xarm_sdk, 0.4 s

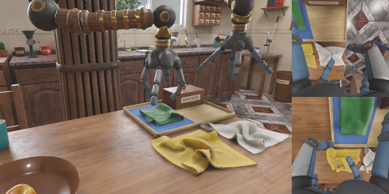R 540 117 158, 0 0 -100, 70 71 0, 65, tips 0 -42 179, 146 0 157, 0 42 179, -146 0 157. L 575 477 213, -1 0 -100, -71 70 1, 65, tips 0 43 179, 147 0 157, 0 -42 179, -145 0 158. Base. Camera 1167 -307 389, -83 47 -30, 49 87 0
right.set_servo_cartesian([540.3, 116.6, 158.4, 180.0, -0.3, 135.5])
right.set_gripper_position(284)
right.move_thumb(0.0, -42.4, 178.8)
right.move_index(146.1, 0.0, 157.5)
right.move_middle(0.0, 42.4, 178.8)
right.move_ring(-145.7, 0.0, 157.2)
left.set_servo_cartesian([575.1, 477.1, 213.2, 179.6, -0.2, -134.4])
left.set_gripper_position(284)
left.move_thumb(0.0, 42.6, 178.8)
left.move_index(146.6, 0.0, 157.0)
left.move_middle(0.3, -42.2, 178.9)
left.move_ring(-145.4, 0.1, 158.2)
base.move(0.0, 0.0, 0.0)

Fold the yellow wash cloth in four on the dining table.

right.set_servo_cartesian([578.0, 83.3, 151.2, 180.2, 0.1, 121.2])
right.set_gripper_position(285)
right.move_thumb(0.0, -42.6, 178.8)
right.move_index(145.8, 0.0, 157.0)
right.move_middle(0.0, 42.6, 178.8)
right.move_ring(-145.5, 0.0, 157.8)
left.set_servo_cartesian([575.1, 477.2, 213.2, 179.6, -0.2, -134.4])
left.move_thumb(0.0, 42.1, 178.8)
left.move_index(146.4, 0.0, 157.2)
left.move_middle(0.3, -41.4, 178.8)
left.move_ring(-146.2, 0.2, 157.6)
base.move(0.1, 0.0, 0.0)
